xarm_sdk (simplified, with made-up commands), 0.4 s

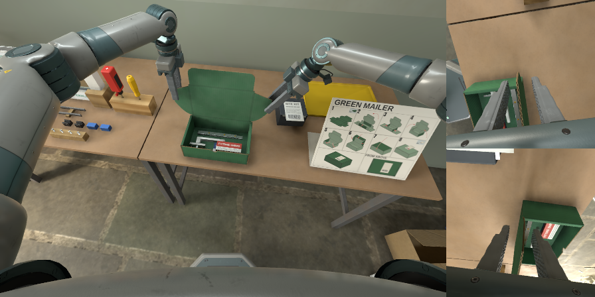R 701 -177 176, 4 50 -86, -99 15 4, 40. L 756 179 193, -3 1 -100, 99 -15 -3, 40. Base. Head 0 56. Camera 129 -1 738, 55 0 -83, 0 -100 0
right.set_servo_cartesian([701.4, -177.1, 176.4, 177.7, 30.1, -99.7])
right.set_gripper_position(266)
left.set_servo_cartesian([755.7, 178.8, 192.8, -178.1, -0.2, 81.4])
left.set_gripper_position(266)
base.move(0.0, 0.0, 0.0)
head.move(-0.1, 56.1)

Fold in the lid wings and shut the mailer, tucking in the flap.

right.set_servo_cartesian([701.9, -165.2, 156.7, 177.9, 30.1, -99.6])
left.set_servo_cartesian([755.2, 179.2, 191.4, -178.4, -0.2, 81.4])
base.move(0.1, 0.0, 0.0)
head.move(-0.1, 56.0)
